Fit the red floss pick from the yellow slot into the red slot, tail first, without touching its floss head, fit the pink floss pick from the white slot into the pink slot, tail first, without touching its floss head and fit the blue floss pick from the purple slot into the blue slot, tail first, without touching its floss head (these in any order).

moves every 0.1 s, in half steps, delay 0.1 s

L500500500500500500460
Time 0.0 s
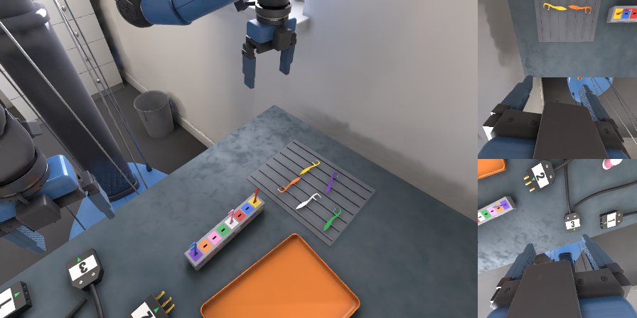C549 R434594293500600500416500445094e365542334 L516583384500600500416500445094e443549407

R496500498 L497502492496498498460
R492498496 L491506482489494495460
R488498494 L483512463484492495500
R488500494 L473520443482494493460
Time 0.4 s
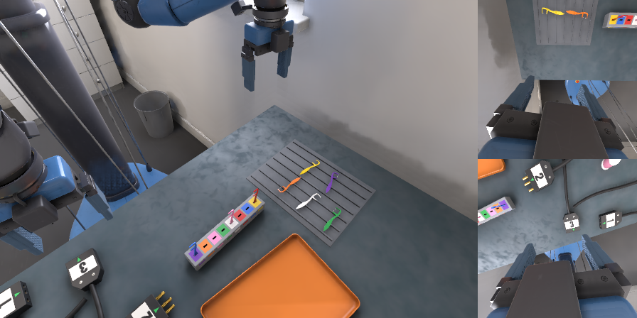C549 R433594292500600500416500445094e365543334 L515584381502600495418499443082e441549407

R488500494 L464526427482494493460
R490500493 L458530416482492493460
R490500493 L458534409482492493468
R490500493 L457534408482492493500
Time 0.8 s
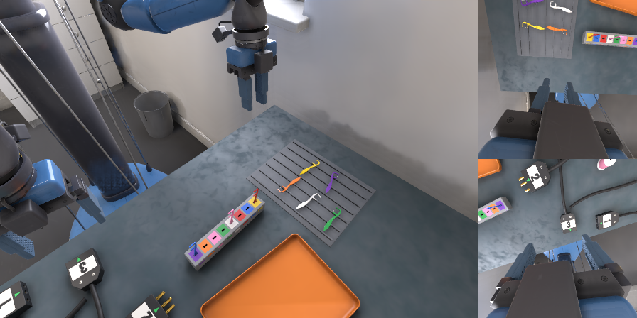C549 R430594291500600500416500445094e363543334 L507590364508598483421496439024e433551408

R490500493 L455534409481492494500
R490498493 L455534412481492494500
R490498493 L457532410481494491500
R488500494 L457532410481494491500
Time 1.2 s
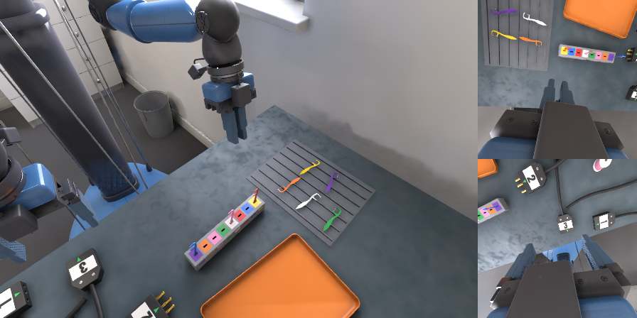C549 R428594289500600500416500445094e362544334 L497598344514594471425491435014e426552410

R488500494 L461538412482492493500
R490500493 L466548416482492493500
R492500493 L478556427481492494500
R496500498 L491562444481492494500
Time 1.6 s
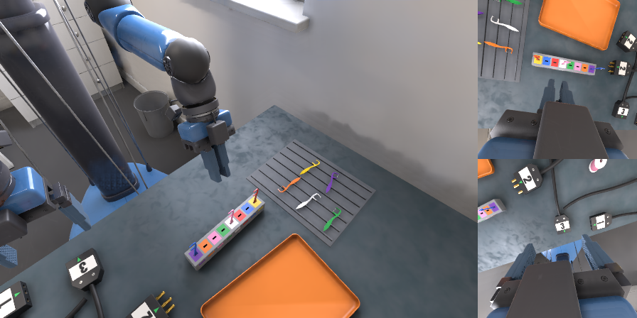C549 R425594288500600500416500445094e361544334 L489608325521589460428487432014e424552410

L501554464485496493500
L504538482492498496500
L504520495
L502508499
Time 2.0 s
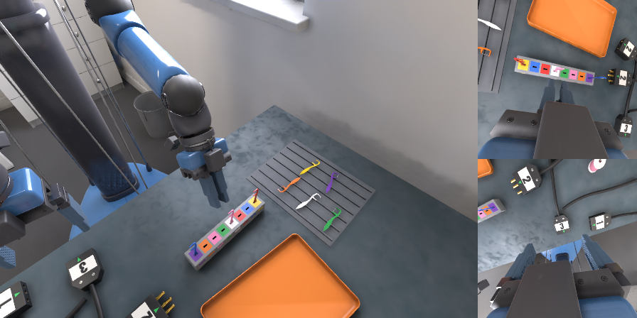C549 R425594288500600500416500445094e360544334 L489618318526585453430483431014e426551408

hold
hold
hold
L503504498
L506510495
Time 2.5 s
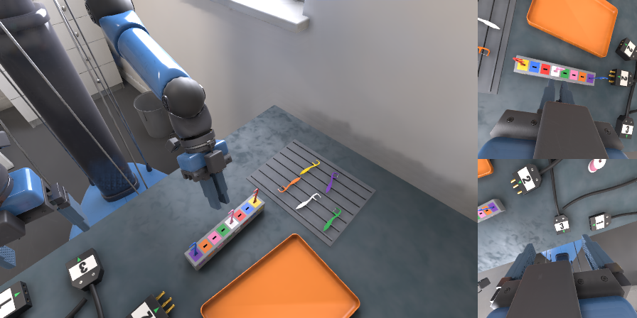C549 R425594288500600500416500445094e360544334 L489619318526585453430483431014e426551407

L510518490
L513524488
L513520488
L512514489
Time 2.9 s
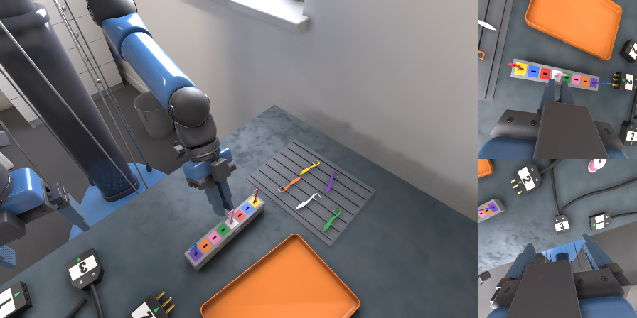C549 R425594288500600500416500445094e360544334 L491623316526585453430483431014e428551404

L508510491
L507506492
hold
hold
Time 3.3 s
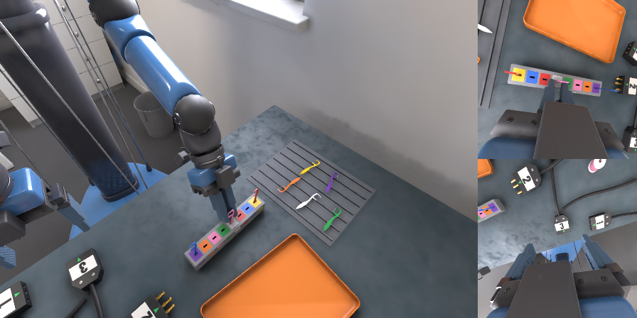C549 R425594288500600500416500445094e360544334 L493625314526585453430483431014e431550401

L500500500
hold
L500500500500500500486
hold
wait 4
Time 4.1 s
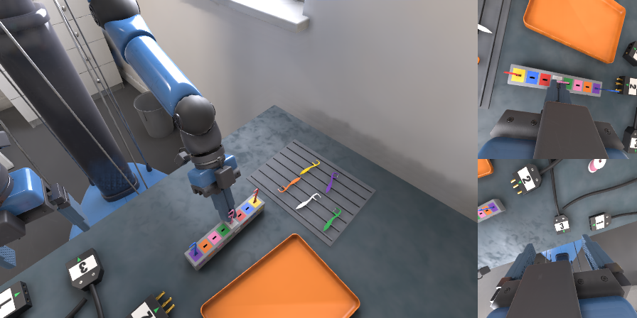C549 R425594288500600500416500445094e360544334 L493625314526585453430483431004e431550401

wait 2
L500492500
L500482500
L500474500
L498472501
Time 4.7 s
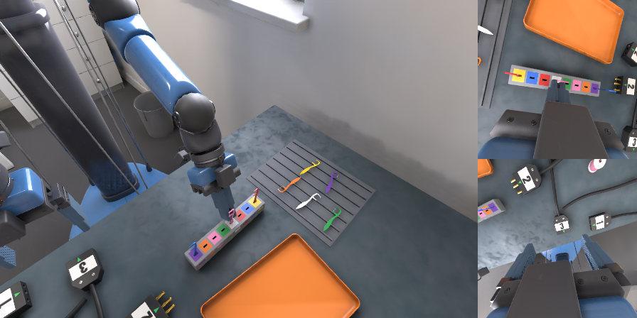C549 R425594288500600500416500445094e360544334 L493623314526584453430483431003e431550401

L498470501
L499472498
L489478488
L478486477500500497500
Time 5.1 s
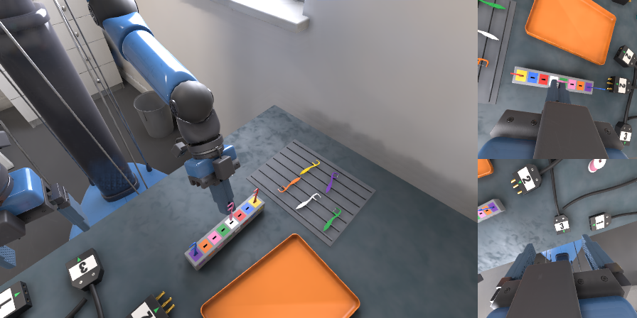C549 R425594288500600500416500445094e360544334 L493617314526585453430483431003e430551403

L466494468499500496500
L462500461499502496500
L470508470500502497500
L484510485
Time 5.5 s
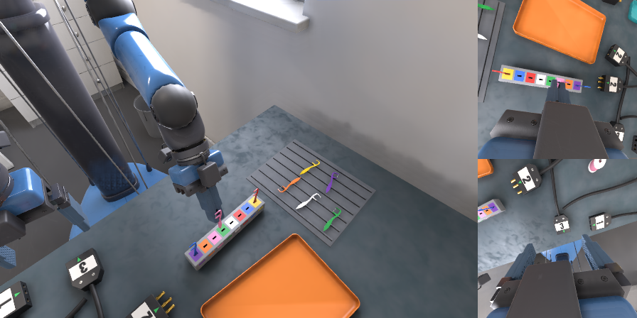C549 R425594288500600500416500445094e360544334 L486616307528584453429485431003e429551401

L494506495
L497502500
hold
hold
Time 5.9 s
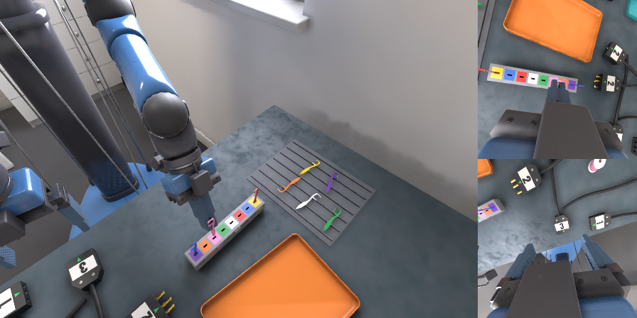C549 R425594288500600500416500445094e360544334 L484617305528584453429485431003e429550400

L500504500499498498500
L500510500497498500500
L500514500
L501518502
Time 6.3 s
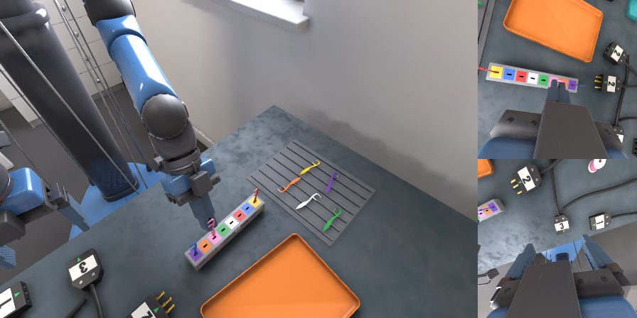C549 R425594288500600500416500445094e360544334 L484618305528583452429485431003e429550400

L501520502
L500522500
L500520500
L498518501
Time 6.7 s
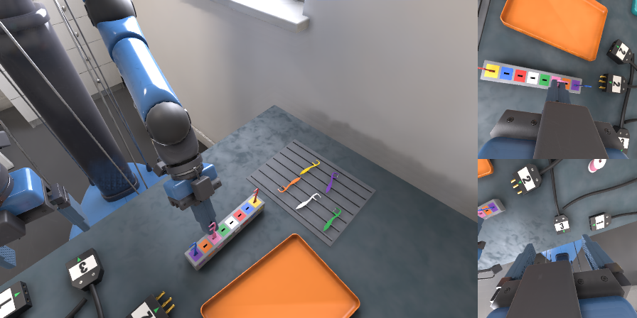C549 R425594288500600500416500445094e360544334 L484623305528583452429484431003e429550399

hold
L500502500
hold
hold
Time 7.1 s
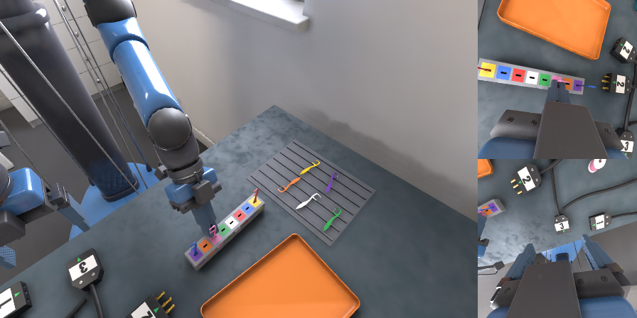C549 R425594288500600500416500445094e360544334 L484625305528583452429484431003e430550399

L498500501500500500510
hold
hold
hold
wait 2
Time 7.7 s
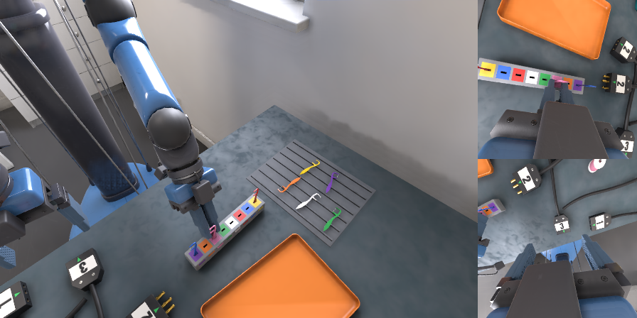C549 R425594288500600500416500445094e360544334 L484625305528583452429484431013e430550399

L496494505
L491488512
L489484523
L496482532
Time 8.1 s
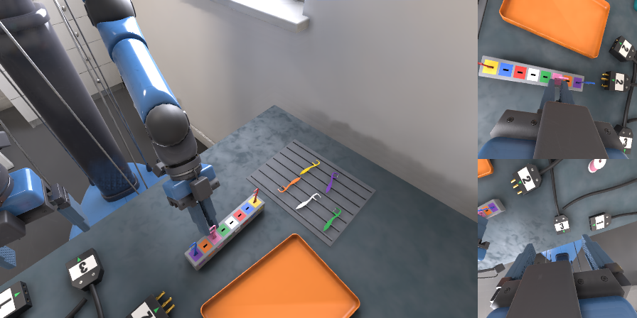C549 R425594288500600500416500445094e360544334 L483623307528583452429484431013e429550400

L522488543501500502500
L549496553
L562500561
L563502563501500502500
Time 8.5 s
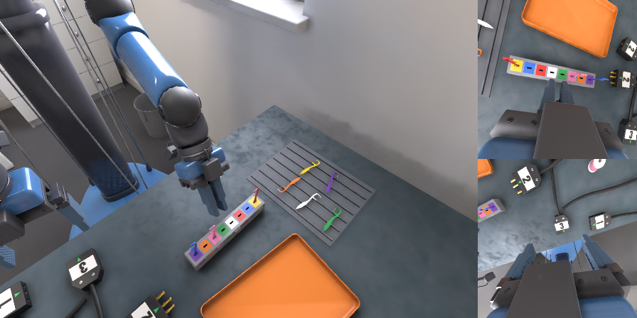C549 R425594288500600500416500445094e360544334 L490621317528584453429484431013e427551406

L557500555
L548498545
L532498534501500502500
L520500520
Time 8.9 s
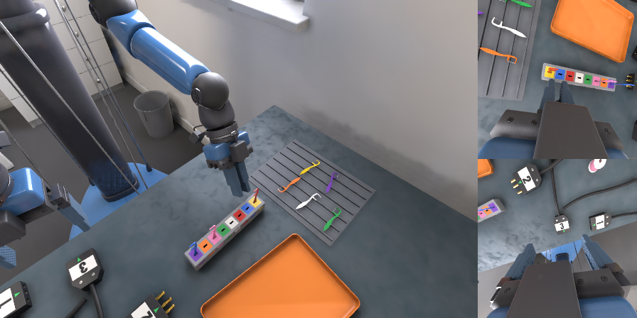C549 R425594288500600500416500445094e360544334 L501621329527584453430483431013e428551408

L510500510
hold
hold
hold
L504504495
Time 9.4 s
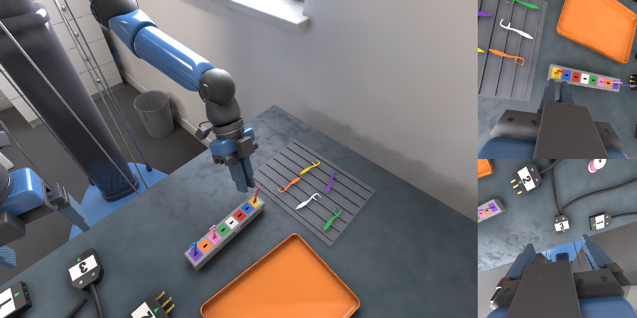C549 R425594288500600500416500445094e360544334 L503622331526584453430483431013e428551407

L508510491498498501500
L512512489
L513512488
L509510488
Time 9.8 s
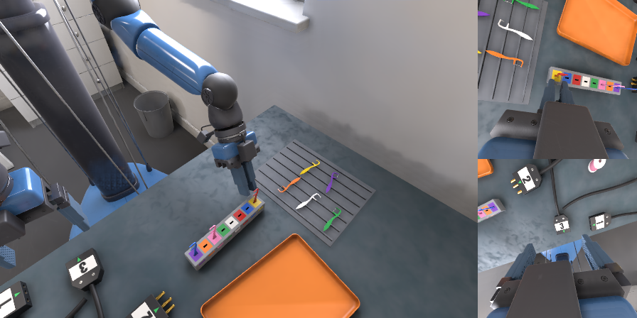C549 R425594288500600500416500445094e360544334 L505623329526584453430483430013e431551406

L507508492
L505504496
L502500499
hold
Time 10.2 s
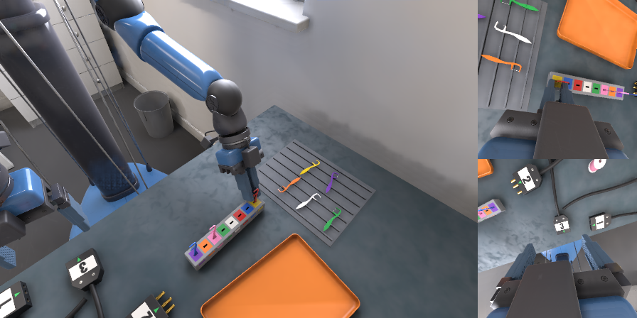C549 R425594288500600500416500445094e360544334 L507625327526584453430482430013e433550403

hold
L500500500500500500487
hold
hold
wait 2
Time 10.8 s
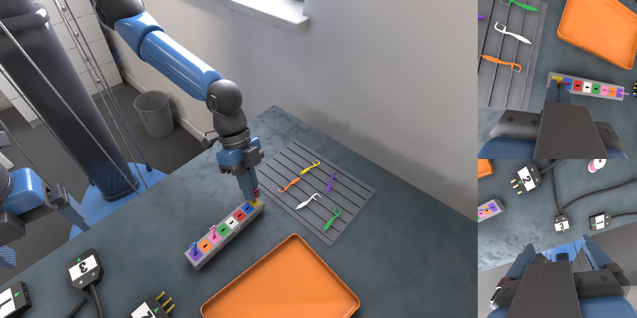C549 R425594288500600500416500445094e360544334 L507625327526584453430483430004e433550403

hold
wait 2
L500492500
L498482501
L498474501
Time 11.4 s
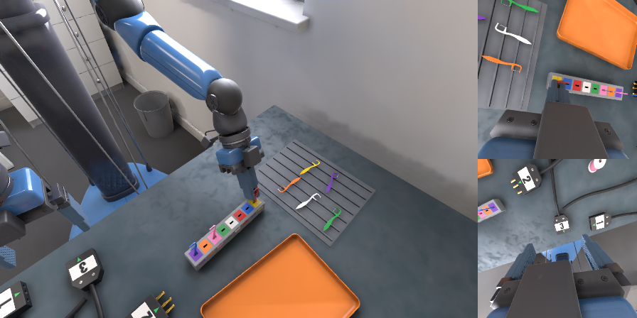C549 R425594288500600500416500445094e360544334 L507624327526584453430483430003e433550403

L498472501
L500470500
L499472498
L489478488
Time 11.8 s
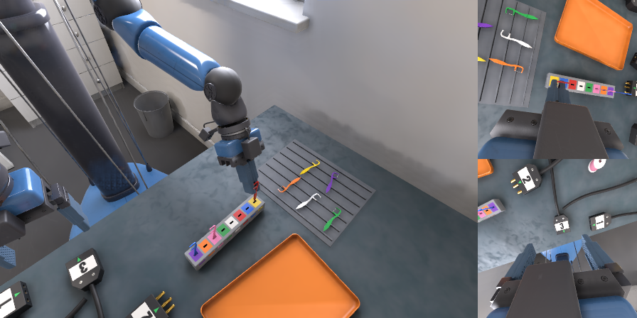C549 R425594288500600500416500445094e360544334 L506618327526584453430483430003e432551405

L478486477502500499500
L468496466503500498500
L462502461500500497500
L469508471500500497500
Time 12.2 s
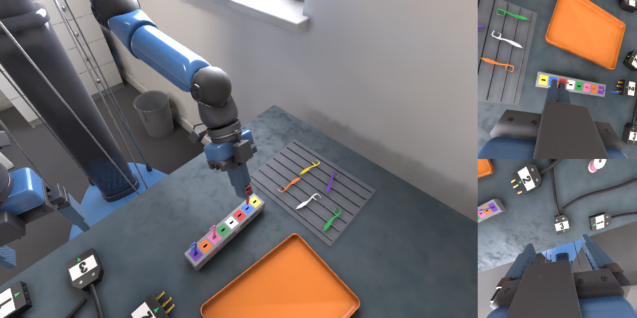C549 R425594288500600500416500445094e360544334 L501616321527585454430484430003e430551405

L483510483
L492506493
hold
hold
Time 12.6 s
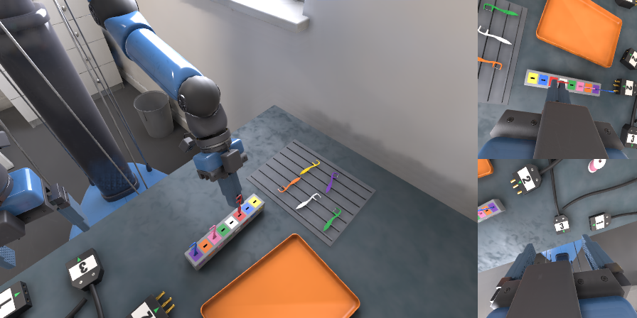C549 R425594288500600500416500445094e360544334 L497617318528584454430485430003e430551404

hold
L500504500
L500510500
L500514500
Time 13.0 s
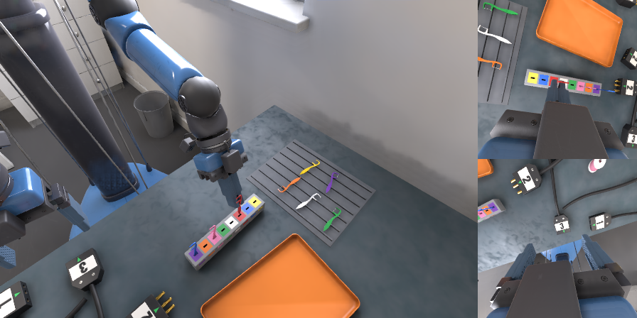C549 R425594288500600500416500445094e360544334 L497618318528584454430485430003e430551404

L501516502
L501520502
L500522500
L500522500
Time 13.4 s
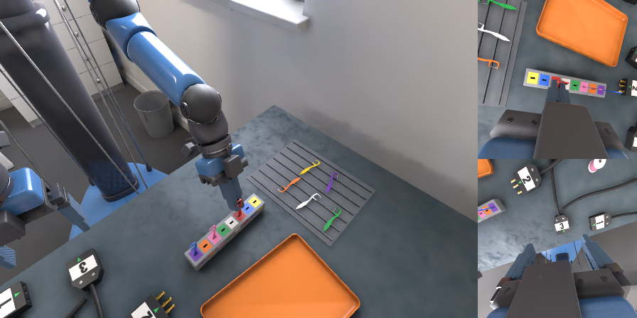C549 R425594288500600500416500445094e360544334 L498622318528584454430485430003e430551403

L500518500
hold
hold
hold
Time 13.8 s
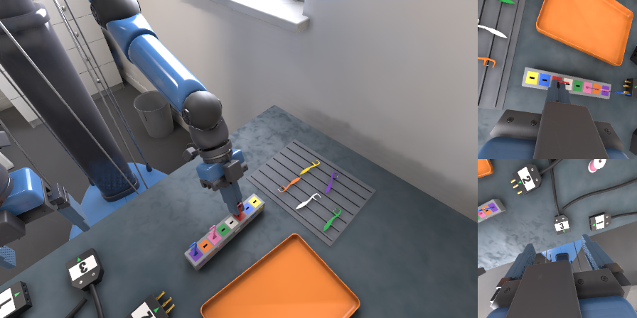C549 R425594288500600500416500445094e360544334 L498625318528584454430485430003e431550402

L498500501500500500510
hold
hold
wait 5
L496494505
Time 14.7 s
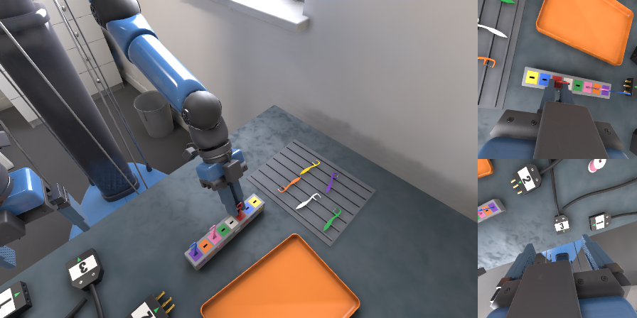C549 R425594288500600500416500445094e360544334 L498625318528584454430485430013e431550402

L487488509
L477484509
L468482501498500501500
L456490478
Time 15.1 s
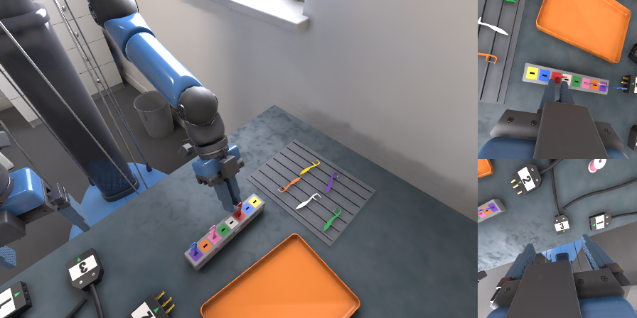C549 R425594288500600500416500445094e360544334 L495623320528584454430485430013e429551405

L446496453
L439500441
L438500436500500503500
L445498441
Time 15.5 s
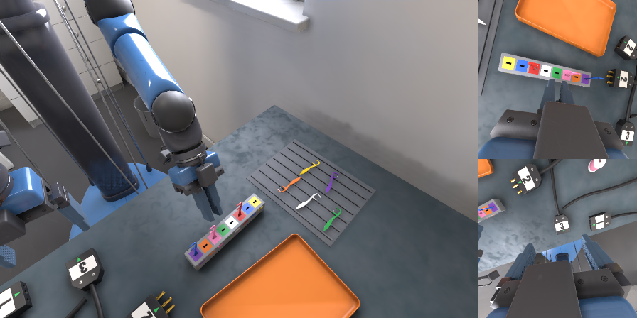C549 R425594288500600500416500445094e360544334 L483622311528584454430484430013e427551404

L454498454
L468498469
L479500481498502501500
hold
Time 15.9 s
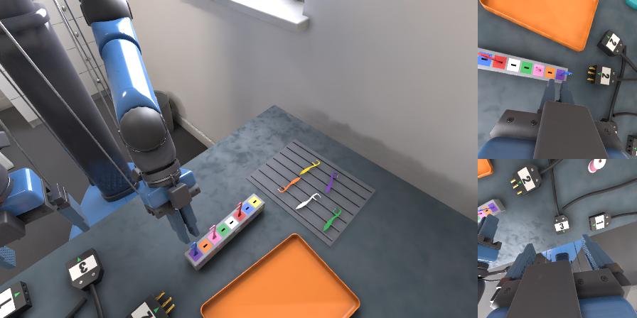C549 R425594288500600500416500445094e360544334 L473622301527584454430484430013e427550399

L498498497
hold
hold
L503504498
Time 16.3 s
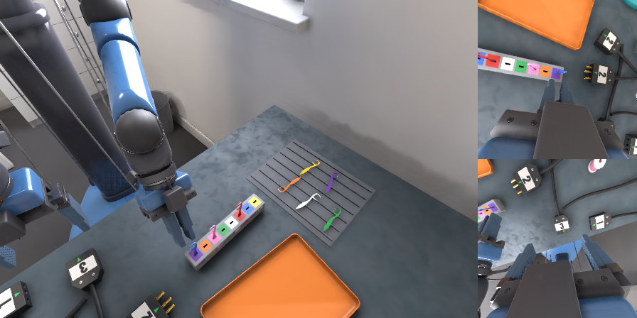C549 R425594288500600500416500445094e360544334 L472622300526584453430483431013e427550398

L508508494501500502500
L510510490
L512512489
L512510489
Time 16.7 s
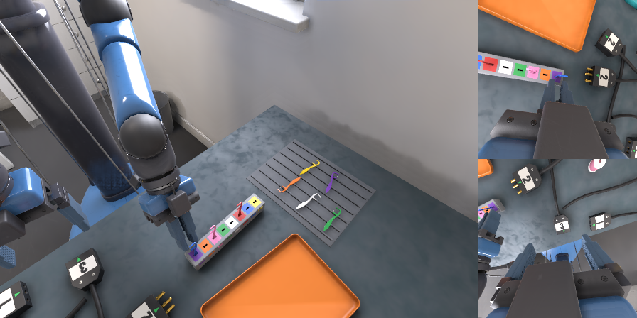C549 R425594288500600500416500445094e360544334 L474624298525585453430483431013e429550396

L508508491498500501500
hold
hold
L500498500
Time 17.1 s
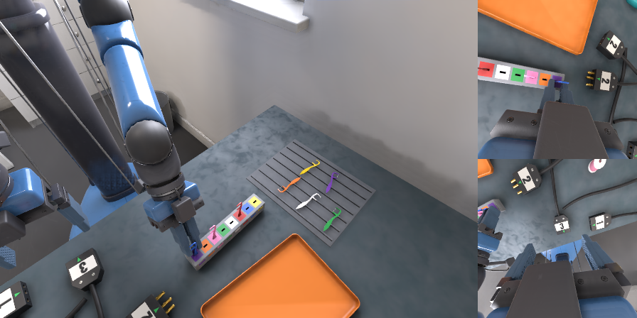C549 R425594288500600500416500445094e360544334 L475625296525585453430482431013e430549393

hold
L500500500500500500487
hold
hold
hold
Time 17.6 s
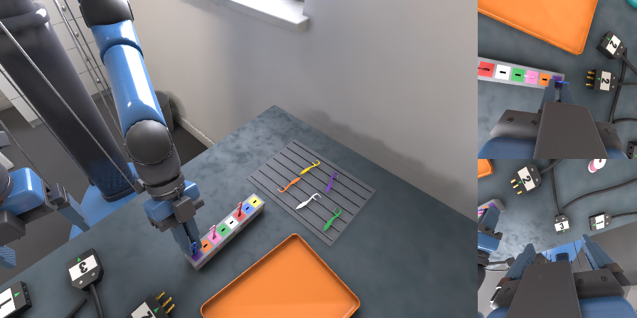C549 R425594288500600500416500445094e360544334 L475625296525585453430482431005e430549393

hold
hold
L500490500
L500482500
L500476500
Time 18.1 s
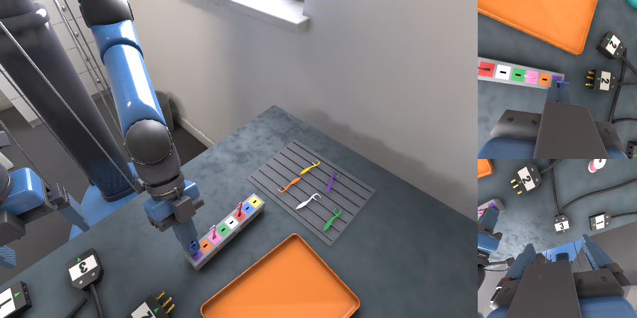C549 R425594288500600500416500445094e360544334 L475624296525585453430482431003e430549393

L500472500
L500470500
L501472504
L505482516
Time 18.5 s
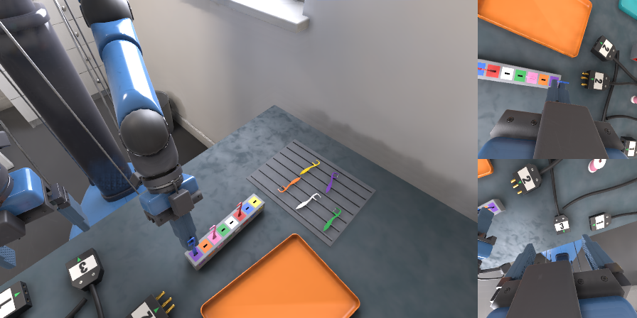C549 R425594288500600500416500445094e360544334 L475619296525585453430482431003e429549395

L512492531502500499500
L523494548
L533494562
L548496569
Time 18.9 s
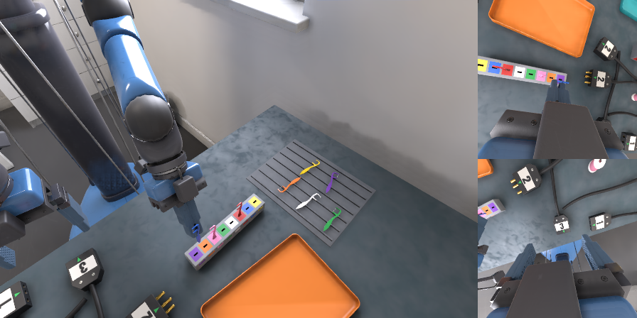C549 R425594288500600500416500445094e360544334 L478616303525585454430483431003e428551400

L560498568500500497500
L566500566
L565502561
L556506543502498499500
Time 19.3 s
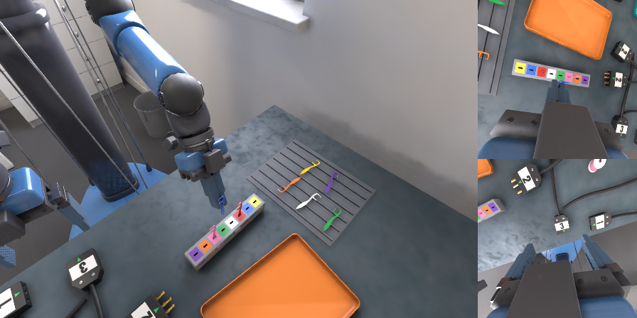C549 R425594288500600500416500445094e360544334 L491615318526585453430483431003e426551407

L547508523
L532508504
L518506491
hold
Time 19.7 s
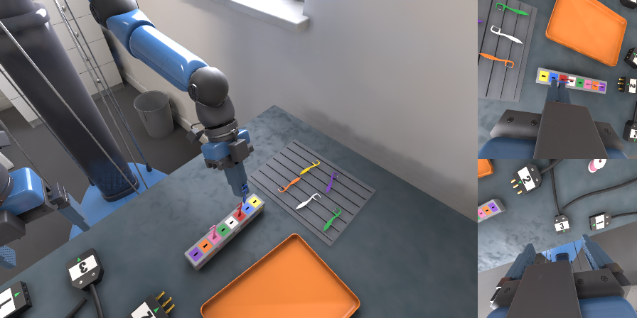C549 R425594288500600500416500445094e360544334 L501617324526585454430484430003e429551405

L500500497
hold
hold
L500504500500500497500
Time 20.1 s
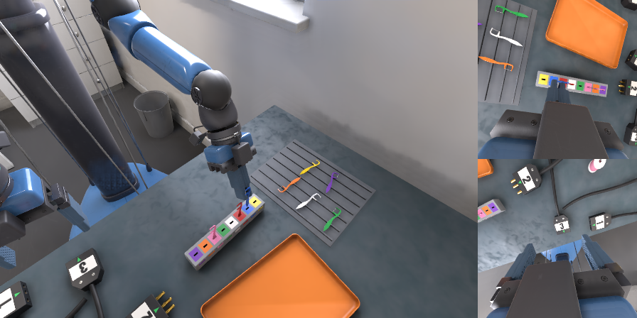C549 R425594288500600500416500445094e360544334 L502617323527585454430484430003e430551404

L500510500
L500514500
L500516500
L500520500
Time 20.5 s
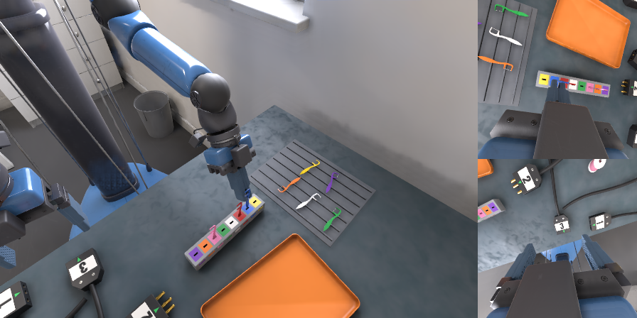C549 R425594288500600500416500445094e360544334 L502619323528585454430485430003e431551404

L500522500
L500522500
L498518501
hold
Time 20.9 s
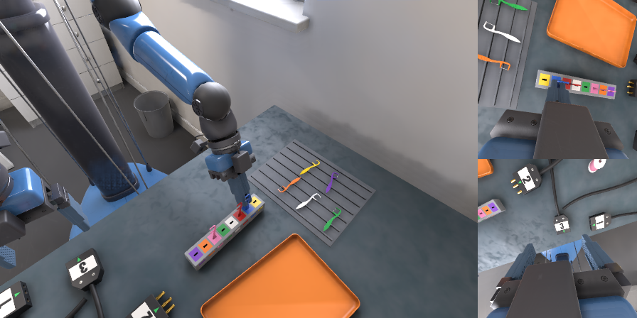C549 R425594288500600500416500445094e360544334 L502624323528585454430485430003e432551403

L500502500
hold
hold
L500500503500500500510
hold
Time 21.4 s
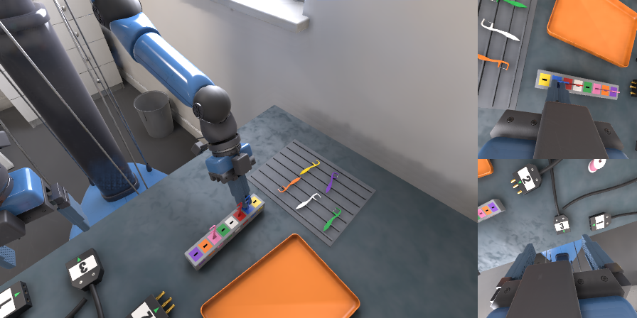C549 R425594288500600500416500445094e360544334 L502625322528585454430485430003e432550403

L500500500
hold
hold
hold
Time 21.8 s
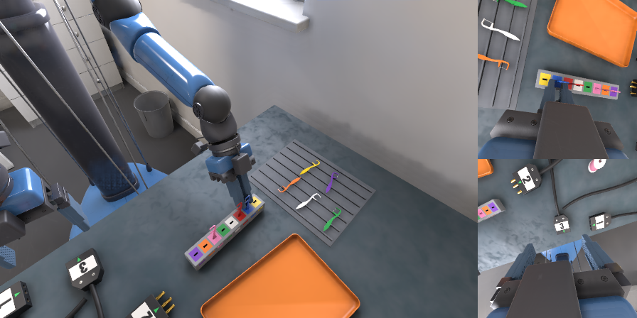C549 R425594288500600500416500445094e360544334 L502625323528585454430485430013e432550403

L498498501
L495494504
L490486510
L483476517
L481464521
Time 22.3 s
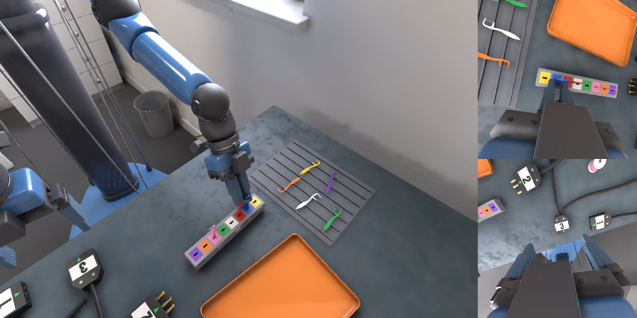C549 R425594288500600500416500445094e360544334 L501624324527585454430485430013e430551404

L476448525
L473434525
L475434523
L480442520
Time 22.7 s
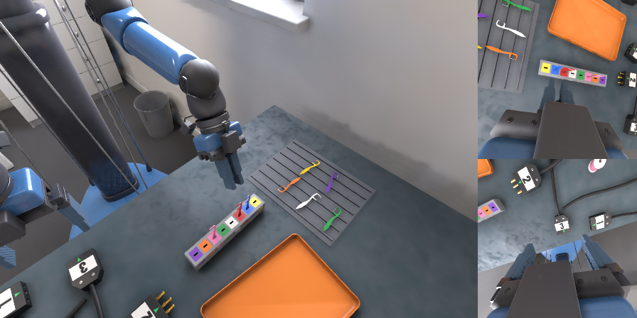C549 R425594288500600500416500445094e360544334 L496613329528585454430485430013e423552411

L487458512
L493474508
hold
L498498501
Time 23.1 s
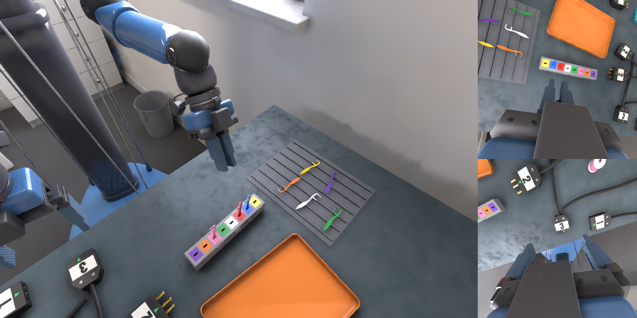C549 R425594288500600500416500445094e360544334 L493603332528584454430485430013e419552415

hold
hold
hold
hold
